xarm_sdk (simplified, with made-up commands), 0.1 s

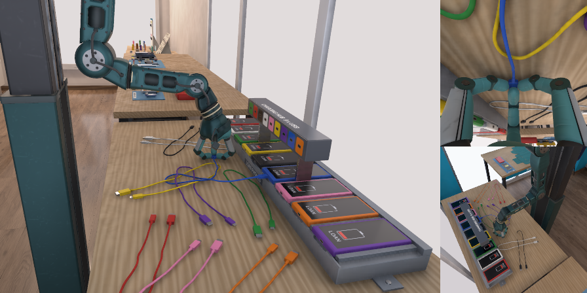R 345 6 3, 8 33 -94, -71 68 18, 7, tips 0 -18 137, 15 8 137, -1 1 131. Base. Camera 61 -925 412, 29 89 -36, 95 -30 4
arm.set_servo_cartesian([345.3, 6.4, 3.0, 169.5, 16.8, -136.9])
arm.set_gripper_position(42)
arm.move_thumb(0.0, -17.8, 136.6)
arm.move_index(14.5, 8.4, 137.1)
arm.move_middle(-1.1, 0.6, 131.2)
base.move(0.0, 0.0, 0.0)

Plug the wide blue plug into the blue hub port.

arm.set_servo_cartesian([345.3, 6.2, 5.6, 166.3, 21.8, -137.9])
arm.set_gripper_position(49)
arm.move_thumb(0.0, -19.3, 136.6)
arm.move_index(15.5, 8.9, 137.1)
arm.move_middle(-1.2, 1.1, 131.6)
